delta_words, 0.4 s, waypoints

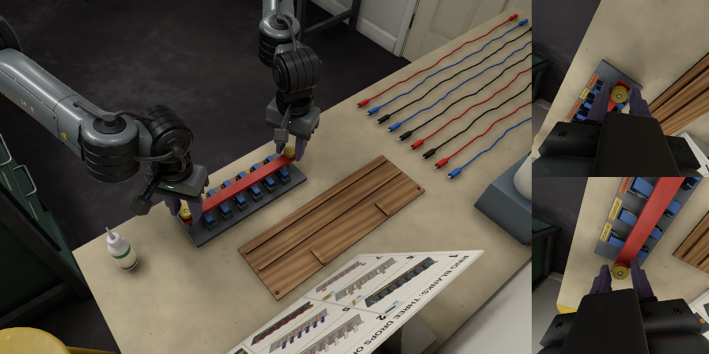R -153 641 406, 0 100 -1, 96 -1 -28, 34. L 52 641 559, 0 100 0, 88 0 -47, 34. Base. Camera 710, 0 80 60, 100 0 0

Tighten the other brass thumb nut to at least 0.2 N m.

R down 1 ccw 15 L left 1 ccw 15 B500500500
